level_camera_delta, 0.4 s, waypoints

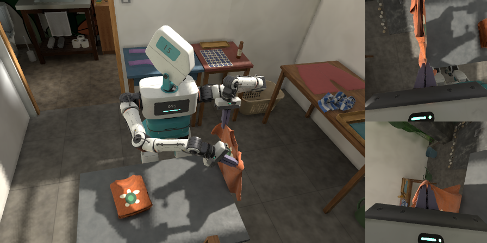R 322 948 718, 86 50 -1, -50 86 -13, 3. L 284 943 981, 1 98 -21, -97 -4 -24, 2. Base. Camera 2069, 4 68 73, 100 -6 0

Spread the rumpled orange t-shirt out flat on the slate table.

R458512489500497510502 L453514488506500498498 B500500500
